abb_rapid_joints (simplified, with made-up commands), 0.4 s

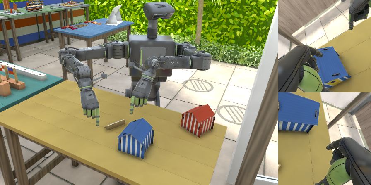R joints 88 68 -85 95 87 -61 6, 525 -340 929, -8 -2 -100, 92 38 -8, 71, tips 15 -12 123, 15 105 124, 6 44 74, -10 40 66, -21 39 60. L joints 98 5 -89 81 71 -66 55, 522 -132 985, -4 -6 -100, -88 47 0, 72, tips 15 12 123, 15 -106 123, 6 -44 74, -10 -40 66, -21 -39 60. Torso joints 363. Base. Camera 1516 -239 1578, -88 10 -46, 9 99 5
T_ROB_R: MoveAbsJ [88.4,67.6,-85.4,95.2,87.0,-60.9,5.8], v10, fine, tool0;
T_ROB_R: g_MoveTo 71.2;
T_ROB_R: Set_thumb [14.8,-11.7,123.2];
T_ROB_R: Set_index [15.0,105.4,123.7];
T_ROB_R: Set_middle [6.1,43.6,74.5];
T_ROB_R: Set_ring [-9.8,40.4,66.4];
T_ROB_R: Set_little [-21.0,38.8,59.9];
T_ROB_L: MoveAbsJ [98.0,4.6,-89.5,81.1,70.9,-66.0,55.1], v10, fine, tool0;
T_ROB_L: g_MoveTo 71.9;
T_ROB_L: Set_thumb [15.0,12.3,122.6];
T_ROB_L: Set_index [15.4,-105.8,123.4];
T_ROB_L: Set_middle [6.1,-43.5,74.4];
T_ROB_L: Set_ring [-9.5,-40.4,65.8];
T_ROB_L: Set_little [-21.3,-39.0,59.7];
Set_torso [363.0];
Set_base [0.0,0.0,0.0];

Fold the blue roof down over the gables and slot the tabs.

Stop;
